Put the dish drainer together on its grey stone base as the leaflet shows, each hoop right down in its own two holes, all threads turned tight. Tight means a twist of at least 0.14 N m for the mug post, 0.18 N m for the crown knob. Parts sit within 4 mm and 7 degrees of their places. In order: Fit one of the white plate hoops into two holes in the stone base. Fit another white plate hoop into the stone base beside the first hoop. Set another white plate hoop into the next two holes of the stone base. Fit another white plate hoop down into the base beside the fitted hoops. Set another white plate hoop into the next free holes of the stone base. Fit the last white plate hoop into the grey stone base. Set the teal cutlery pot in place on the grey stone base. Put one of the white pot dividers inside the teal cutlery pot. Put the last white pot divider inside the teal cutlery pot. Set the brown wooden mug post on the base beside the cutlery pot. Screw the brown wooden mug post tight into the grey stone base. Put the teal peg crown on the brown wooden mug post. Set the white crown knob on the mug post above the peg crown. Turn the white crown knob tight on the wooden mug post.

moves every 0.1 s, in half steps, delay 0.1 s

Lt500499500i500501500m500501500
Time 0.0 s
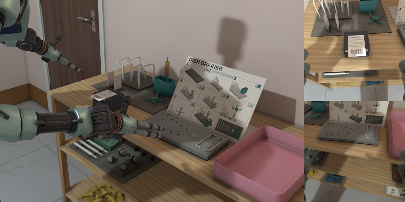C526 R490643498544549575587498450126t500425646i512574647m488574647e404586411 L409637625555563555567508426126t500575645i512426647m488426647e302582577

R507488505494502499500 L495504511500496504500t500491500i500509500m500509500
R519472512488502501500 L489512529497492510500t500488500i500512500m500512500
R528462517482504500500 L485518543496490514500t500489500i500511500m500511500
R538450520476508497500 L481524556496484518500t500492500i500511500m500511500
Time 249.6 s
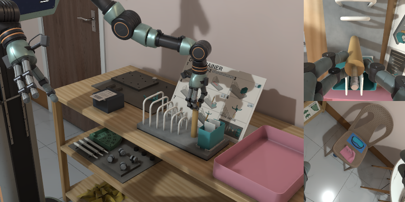C526 R432595450548576456490455411126t500425646i512574647m488574647e352608495 L546664578500600500569500572013t500518645i512484646m488491645e472588607

L488498503502564502500
L487496505502538502500
hold
Li500519492m500509496
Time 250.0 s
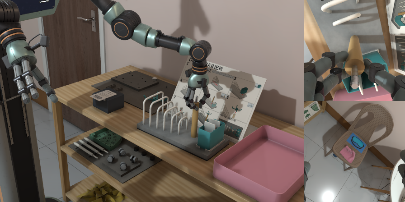C526 R432595450548576456490455411126t500425646i512574647m488574647e352608495 L546664578500600500589500545012t500517645i512484646m488494645e472588607

hold
Lt500488496i500510497m500505498
Lt500501500i500501500m500500499
Lt500501500i500499500m500499500
Lt500502500i500497500m500497500
Lt500502499i500496500m500496500
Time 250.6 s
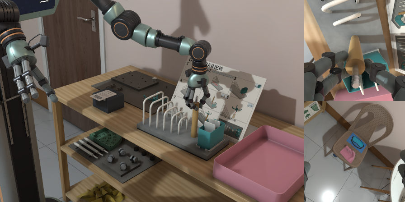C526 R432595450548576456490455411126t500425646i512574647m488574647e352608495 L545663578500600500589500545016t500520646i512483647m488492645e472588607

L493500505t500504499i500494500m500489500
Lt500505499m500485500
Lt500505500m500484501
Lt500502500m500493501
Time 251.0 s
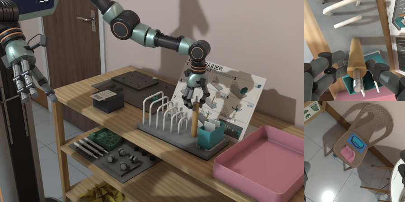C526 R432595450548576456490455411126t500425646i512574647m488574647e352608495 L545664579500600500589500545028t500525645i512478647m488483645e472588607

Lt500498501i500499500
L498496502500478500500m500502500
L498496502500442500500
L498498502500416500500t500499500m500501500
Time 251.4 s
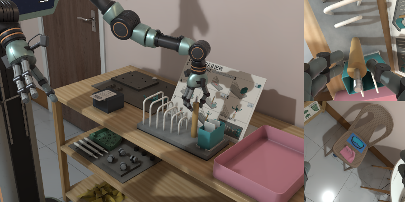C526 R432595450548576456490455411126t500425646i512574647m488574647e352608495 L545664579499600500586500550033t500526646i512477647m488476646e472588607

L496498502500408498500
L498498502500426498500
L498498502500464500500
L498496500
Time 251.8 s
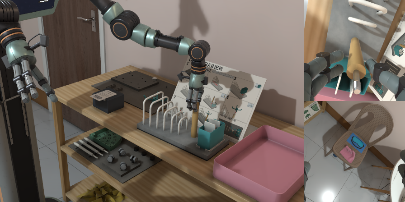C526 R432595450548576456490455411126t500425646i512574647m488574647e352608495 L545664579500600500543500590031t500525646i512477647m488476646e472588607

hold
L496498500500500500500t500495500i500505500m500504500
hold
Lt500495500i500505500m500504500
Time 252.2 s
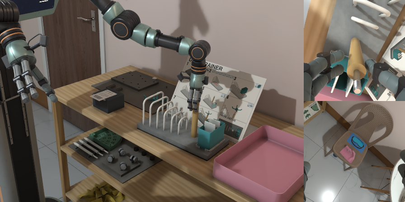C526 R432595450548576456490455411126t500425646i512574647m488574647e352608495 L545664579500600500539500592028t500523646i512478647m488478646e472588607

Lt500500499i500505500m500504500
Li500505500m500504500
Li500505500m500504500
Li500505500m500504500
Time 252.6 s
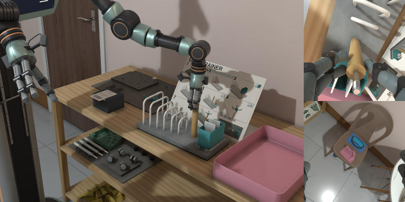C526 R432595450548576456490455411126t500425646i512574647m488574647e352608495 L545664579499600500539500592022t500523645i512484647m488483646e472588607

L498496502t500501500i500505500m500504500
Li500505500m500504500
Li500505500m500504500
Li500501500m500501500
Lt500491498i500506497m500506498
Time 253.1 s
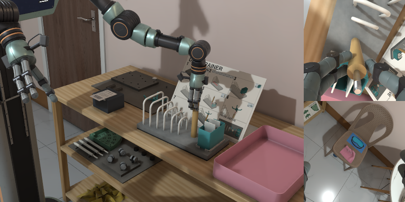C526 R432595450548576456490455411126t500425646i512574647m488574647e352608495 L545664578499600500539500592019t500524645i512490647m488487647e472588607

Lt500483494i500512494m500512495
Lt500478491i500516492m500516492
L498496502500520500500m500516492
L498496500500558500500t500479491i500517492m500518492
L498496500500566500500t500478491m500518492
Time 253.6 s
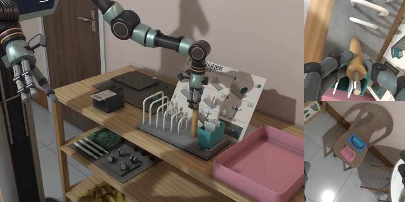C526 R432595450548576456490455411126t500425646i512574647m488574647e352608495 L545664579499600500549500587014t500520644i512491646m488488646e472588607

L498496500500536500500i500518492
Li500517492m500519492
Li500515493
hold
Lt500488496i500507497m500510496
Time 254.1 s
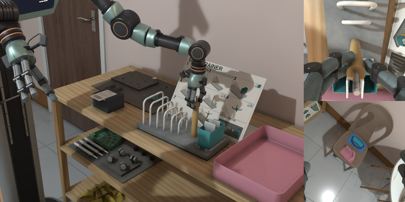C526 R432594450548576456490455411126t500425646i512574647m488574647e353608495 L544664579499600501568500573015t500521645i512493646m488487646e472588607

Lt500501500i500501500m500501500
Lt500501500i500499500m500499500
Lt500502500i500497500m500497500
Lt500503500i500496500m500496500
Lt500508500i500487500m500489500
Lt500509500i500481500m500489500
Lt500504500i500483500m500492500
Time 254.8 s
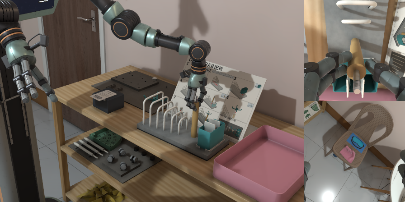C526 R432595450548576456490455411126t500425646i512574647m488574647e353608495 L545664579499600501569500573024t500526645i512487646m488482647e473587607

Lt500499500i500492500
Lt500496500
hold
hold
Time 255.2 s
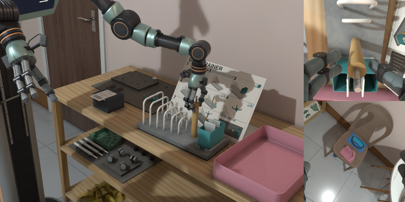C526 R432595450548576456490455411126t500425646i512574647m488574647e352608495 L545664579499600501568500573038t500529645i512473646m488474647e472588607

L498482502
L498456502i500501501
L496434502498500498500t500507501i500494501m500493500
L493424505
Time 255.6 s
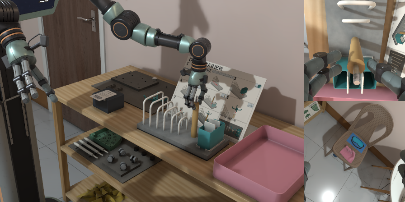C526 R432595450548576456490455411126t500425646i512574647m488574647e352608495 L545660579499600501568500573036t500527645i512473646m488474647e472588608

L487434527492500501500t500506500
L473460561480502502500
L460490590472504501500
L454512603472508501500
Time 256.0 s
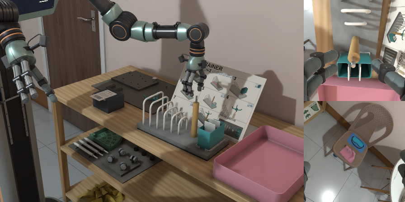C526 R432595449548576456490455411126t500425646i512574647m488574647e352608495 L542647584500600494569505573049t500534645i512468647m488468647e469592620

L454522603475510503500
L454524605480510502500
L454524601486510500500
L452524599492510501500
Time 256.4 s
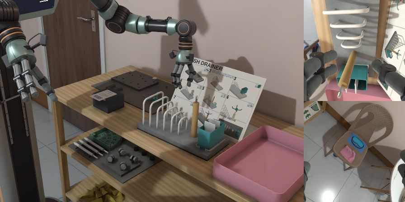C526 R432594450548576456490455411126t500425646i512574647m488574647e352608495 L533651606498597476573517566050t500534645i512467647m488467647e460591651

L451526597498508502500
L451530595502508502500
L453534593506506503500
L453538593510506501500
